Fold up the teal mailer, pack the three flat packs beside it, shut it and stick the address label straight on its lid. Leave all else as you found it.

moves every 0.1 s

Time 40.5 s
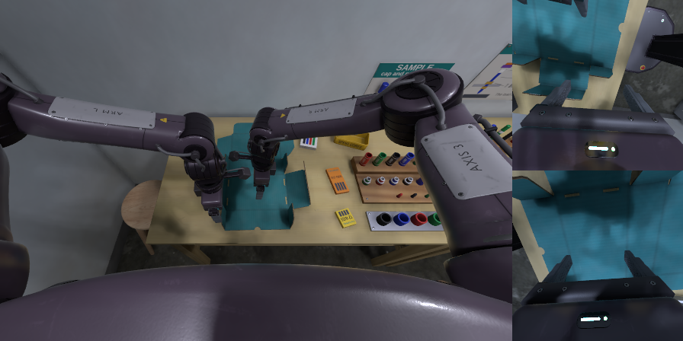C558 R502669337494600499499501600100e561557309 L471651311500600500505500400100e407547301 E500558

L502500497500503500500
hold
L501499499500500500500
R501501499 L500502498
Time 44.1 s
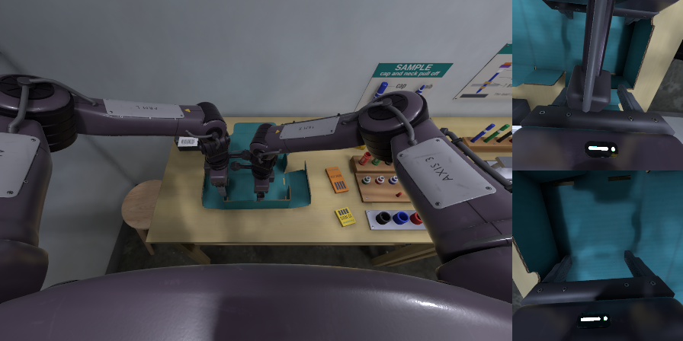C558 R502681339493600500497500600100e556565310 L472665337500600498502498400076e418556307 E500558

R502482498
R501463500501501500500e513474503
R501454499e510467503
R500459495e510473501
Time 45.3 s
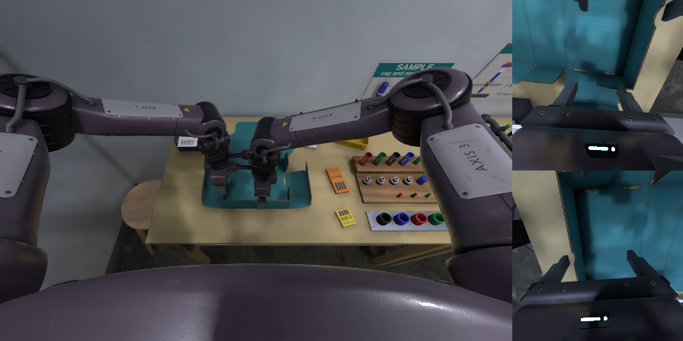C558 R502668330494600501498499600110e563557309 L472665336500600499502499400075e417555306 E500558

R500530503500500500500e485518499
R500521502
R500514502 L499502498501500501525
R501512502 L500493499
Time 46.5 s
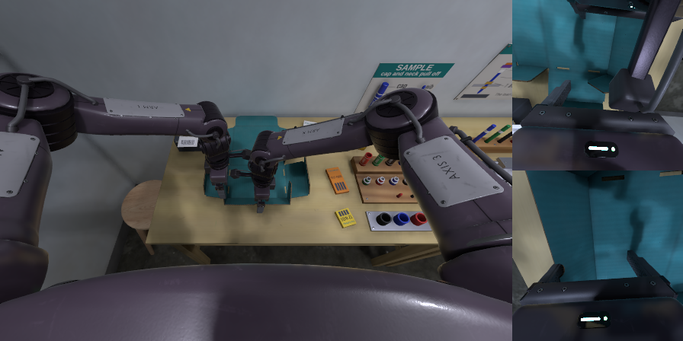C558 R502682331494600501498499600110e559564308 L472665336500600498502498400100e418555306 E500558

R500501500498501500500
R500502500497502499500 L500500501
L500499508502501499500
R500503499498501500493 L501497514503502499500
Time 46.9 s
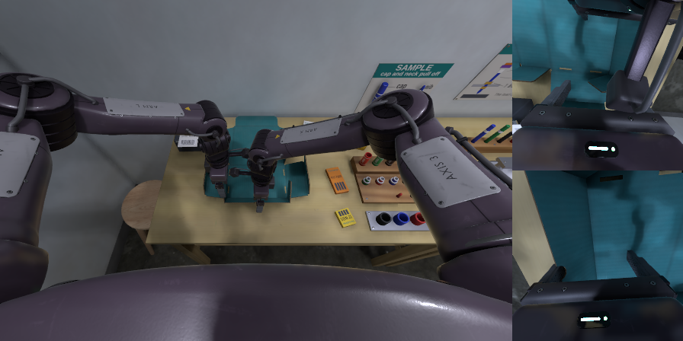C558 R502681332495600499500501600109e558564308 L472664338501600499501499400100e418555306 E500558

R500503497
R501503496499500500485 L501499503
R501503494 L500500499
R501503490498499500488 L500500497
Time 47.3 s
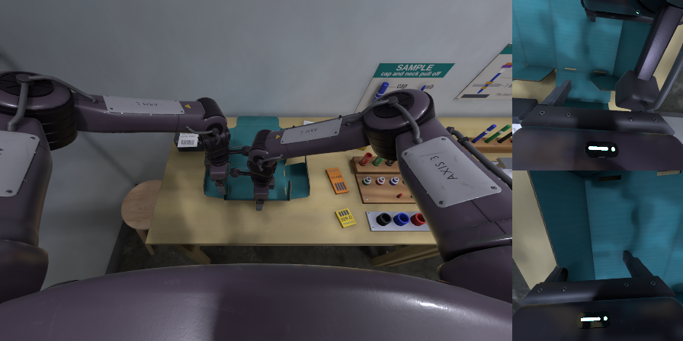C558 R502681331495600500501500600095e558564308 L472664339501600500500500400100e418554306 E500558

R500503489 L500500495
R500503491498500501491 L500500495
R501503491 L500500496
R501503491497500500492 L501500496
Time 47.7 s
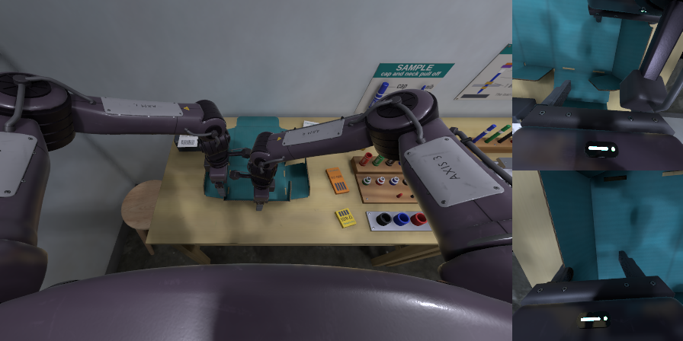C558 R502681329495600500500500600073e559564308 L472664338501600501500501400100e418555305 E500558

R501503491 L501500496
R501503491497500500491 L500500496
R501503491 L500500496
R501503491 L501499496
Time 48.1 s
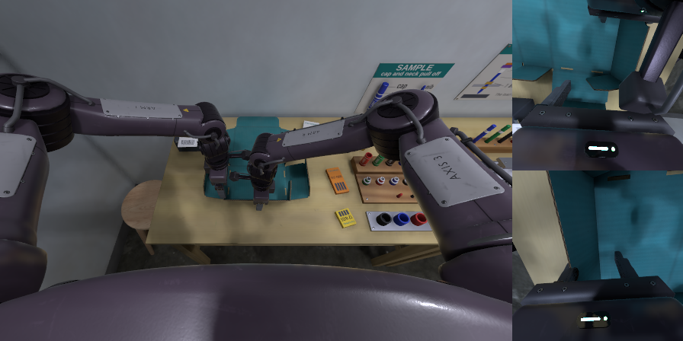C558 R502681327495600499501501600064e560564308 L472664336501600501500501400100e417555305 E500558

L501489498
R501504494 L500480500
R501505495 L501484505
R501507495499500500500 L501493512
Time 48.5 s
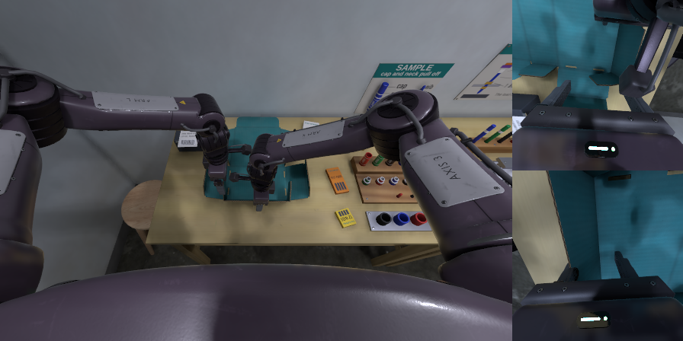C558 R502682327495600499501501600063e560564308 L472659338501600501500501400100e416552305 E500558

R501508495 L501500523
R501509495 L501503533
R501509495e499510498 L501504540
Re499511498 L500504543
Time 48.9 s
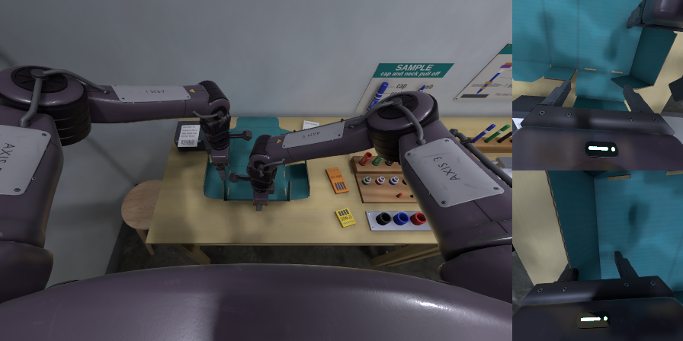C558 R502682328495600501501499600063e560565308 L472660354501600500500500400100e424554308 E500558

L500503537
L500502528
L500500515
hold
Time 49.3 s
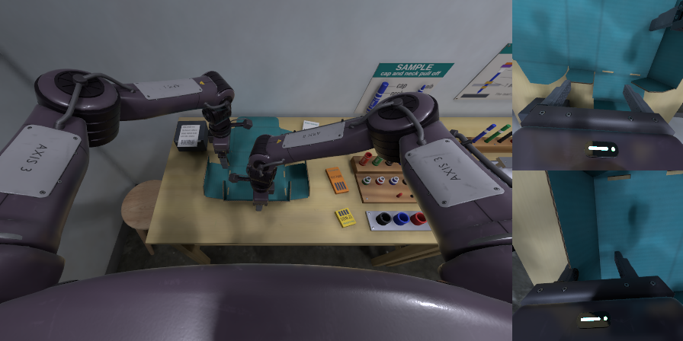C558 R502682327495600501501499600063e560565308 L472660364501600500500500400100e433556309 E500558

L499500499
hold
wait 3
L500500500
hold
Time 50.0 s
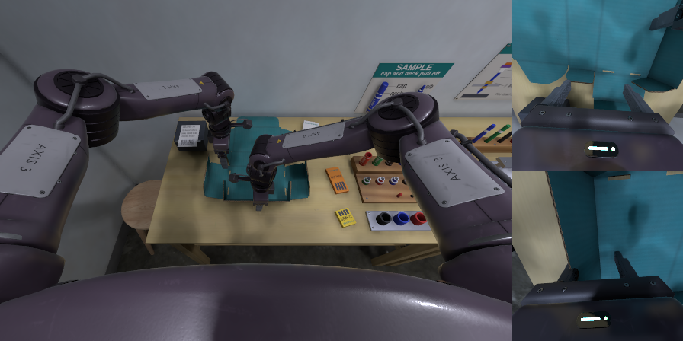C558 R502682327495600501501499600063e560565308 L472661364500600501500501400100e433556310 E500558

hold
hold
L509502502
L516505504
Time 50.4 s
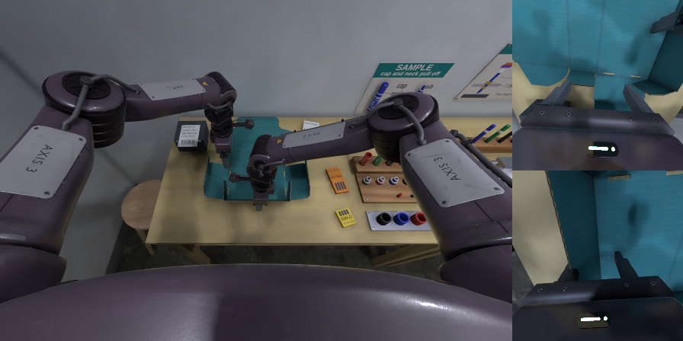C558 R502682328496600501501499600063e560565308 L475662365501600501500501400100e436557310 E500558

L513512504500501500500
L507519503
L503528501500501500500
L501534501500501501500
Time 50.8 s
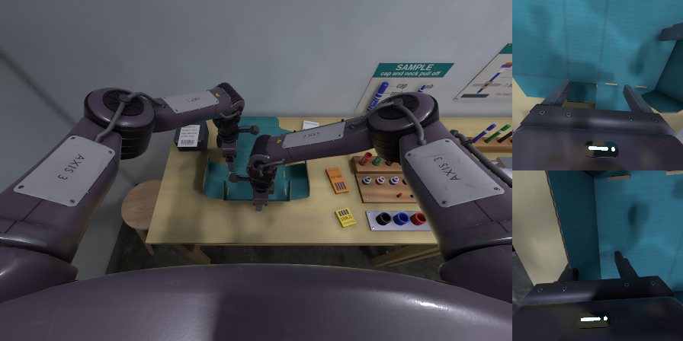C558 R502682327495600501501499600063e560565308 L477672366500600500499500400100e444564309 E500558

L500533500
L500526499
L499518499
R501508495 L499510499
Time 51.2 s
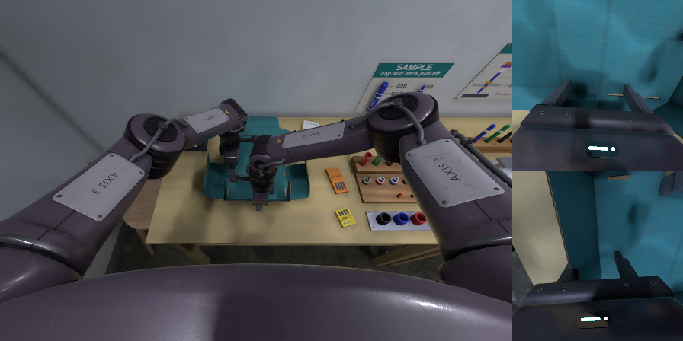C558 R502682328495600501501499600063e560565308 L477682366500600500498500400100e453574306 E500558

R501502498 L499505499
R501496503496501501500 Le503503498
R501495509
R501495515499501500500 L499505498
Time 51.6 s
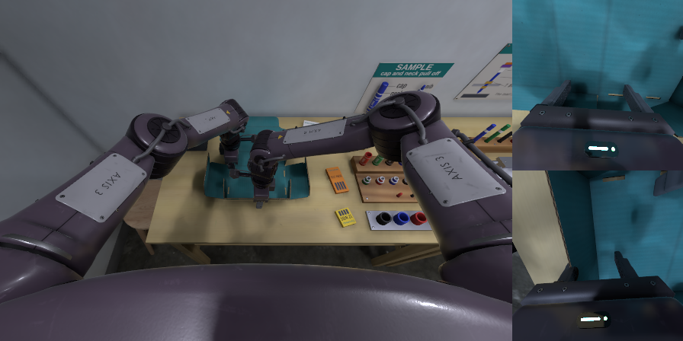C558 R502680330495600499502501600063e560565308 L478682367500600500499500400100e454574306 E500558

R500498514 L499505498500501500500
R500502512
R500506507
R500508503
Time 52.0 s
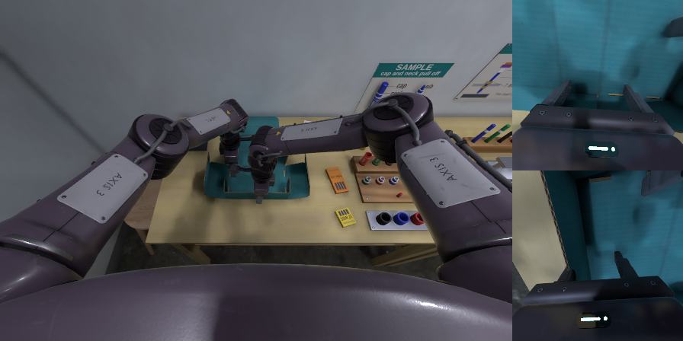C558 R502681334495600499502501600063e558566308 L478682367500600500498500400099e455574306 E500558

R500508501
R500510501 L499503497
L499495498
L499486501
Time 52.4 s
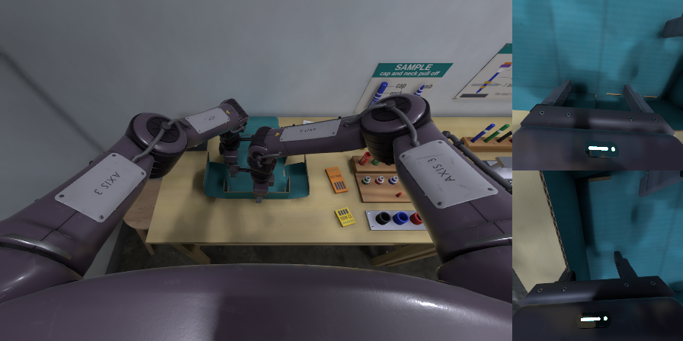C558 R502681335495600500502500600062e557566309 L477680367500600500498500400100e454574306 E500558

L497483512
L496486517
L492491512
L486495504
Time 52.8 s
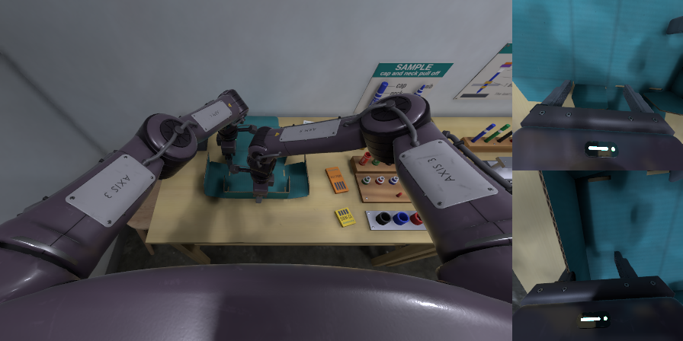C558 R502681335495600501502499600062e557566308 L475675372500600500497500400100e459573305 E500558

L486499500
hold
hold
hold
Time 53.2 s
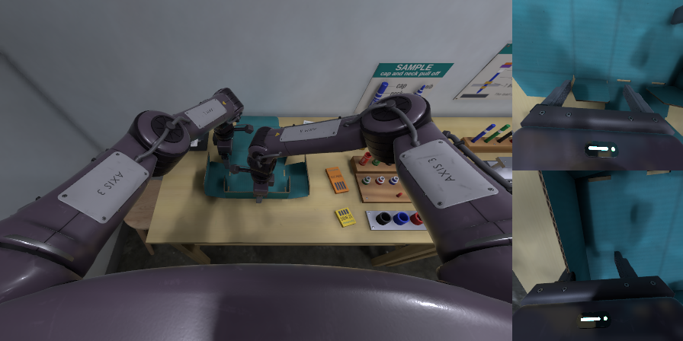C558 R502681335496600501502499600062e558566308 L472675373500600500498500400100e456573306 E500558

hold
R501509498497500501496 L499501496
L498502494
R501509499 L497499492
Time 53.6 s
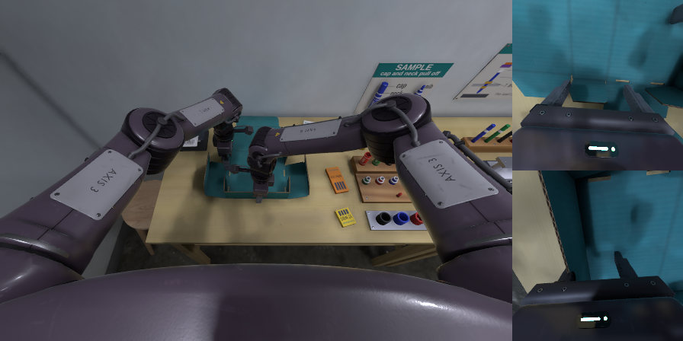C558 R502681335495600501503499600062e558566308 L472675372500600500498500400100e453572307 E500558

R501509500497501501500 L499494490
R501509499497502501500 L500490487
R501509500497503501500 L500487485
L500487481
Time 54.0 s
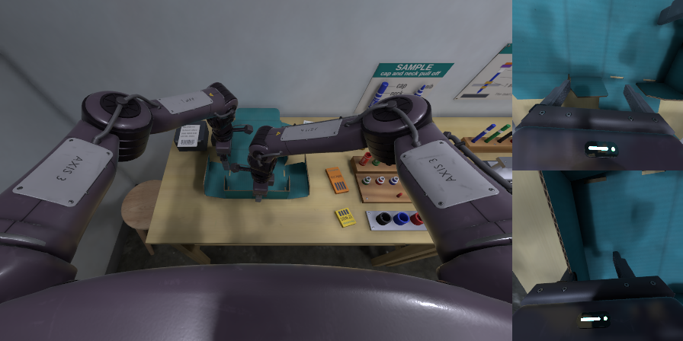C558 R502681335495600500506500600057e558566308 L472670368500600502498502400102e442565309 E500558

R502510500498501500500 L499489479498500500500
R502510500498500500500 L499492476
L499494475497500500483
L499496476
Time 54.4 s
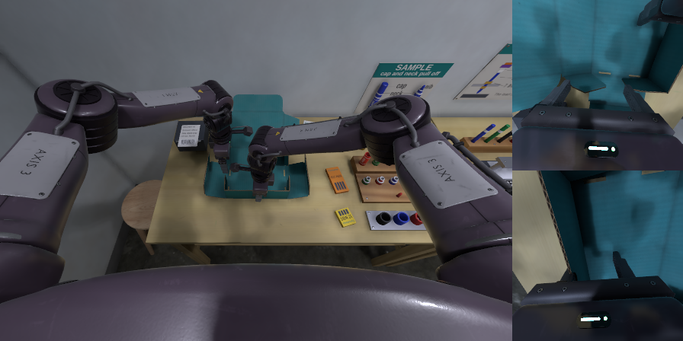C558 R502681336495600501506500600057e558567308 L472665362500600504498504400101e431560310 E500558

L499499479496500500474
R502509499 L499502480
R502509498498499500500 L499505480
R502509497498498500500 L499509479
